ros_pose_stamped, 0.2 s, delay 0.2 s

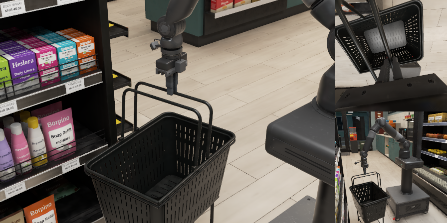R 597 115 711, 0 0 -100, 22 -98 0, 11. Camera -465 1041 1386, 67 -57 -47, -66 -76 -2
pose: {position: {x: 0.5966, y: 0.1149, z: 0.7108}, orientation: {x: 0.994, y: 0.109, z: 0.002, w: 0.001}}
gripper: {position: 0.0110}

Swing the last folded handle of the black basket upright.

pose: {position: {x: 0.5894, y: 0.1503, z: 0.7107}, orientation: {x: 0.994, y: 0.109, z: -0.002, w: -0.002}}
gripper: {position: 0.0210}
